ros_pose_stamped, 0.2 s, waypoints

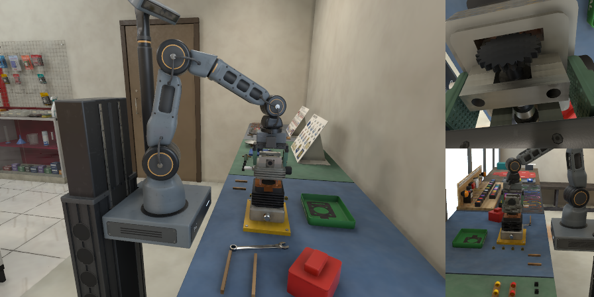R 406 102 208, 0 -1 -100, 100 0 0, 88. Base. Camera 382 -715 456, -16 96 -25, 99 17 1
pose: {position: {x: 0.4062, y: 0.1018, z: 0.2084}, orientation: {x: 0.706, y: 0.709, z: -0.003, w: 0.005}}
gripper: {position: 0.0879}
base: {forward: 0.0000, left: 0.0000, turn_left: 0.000}

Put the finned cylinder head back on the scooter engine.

pose: {position: {x: 0.4062, y: 0.1016, z: 0.2128}, orientation: {x: 0.706, y: 0.708, z: -0.002, w: 0.006}}
gripper: {position: 0.0778}
